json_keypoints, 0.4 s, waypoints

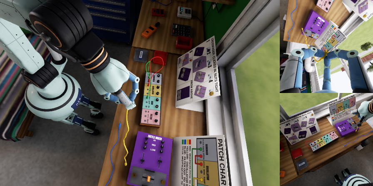R 469 -157 1369, 52 -17 -84, 86 11 50, 7, tips 0 -15 132, 7 7 131, -7 6 131. Base. Camera 497 -308 1759, -1 43 -90, 98 17 6
{"arm": {"points": [406.9, -136.4, 1470.1, 457.5, -158.6, 1362.7, 480.3, -155.6, 1376.2], "thumb": [0.0, -14.7, 132.2], "index": [7.3, 6.9, 130.6], "middle": [-6.6, 6.5, 131.4]}, "base": [0.0, 0.0, 0.000]}

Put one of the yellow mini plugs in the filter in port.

{"arm": {"points": [405.0, -60.5, 1360.0, 443.8, -69.4, 1246.3, 462.1, -67.8, 1254.2], "thumb": [0.0, -10.3, 130.0], "index": [5.2, 3.3, 128.2], "middle": [-4.3, 2.0, 128.5]}}
